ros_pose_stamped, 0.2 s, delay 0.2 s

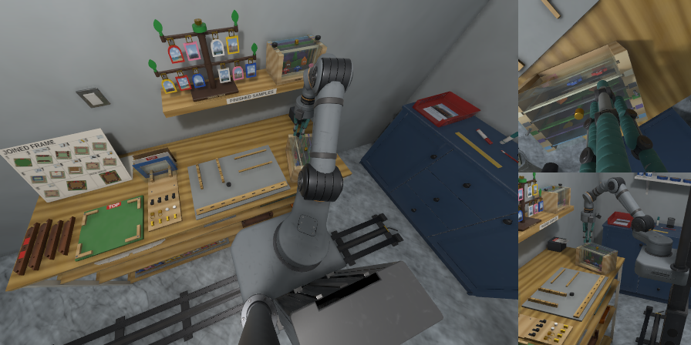R 563 -282 197, -2 1 -100, 100 6 -1, 24. Camera 6 145 864, 51 -18 -84, -34 -94 0
pose: {position: {x: 0.5634, y: -0.2820, z: 0.1966}, orientation: {x: -0.684, y: -0.729, z: 0.002, w: 0.009}}
gripper: {position: 0.0243}

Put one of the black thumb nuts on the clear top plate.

pose: {position: {x: 0.5964, y: -0.3330, z: 0.1780}, orientation: {x: -0.579, y: -0.815, z: 0.000, w: -0.001}}
gripper: {position: 0.0000}
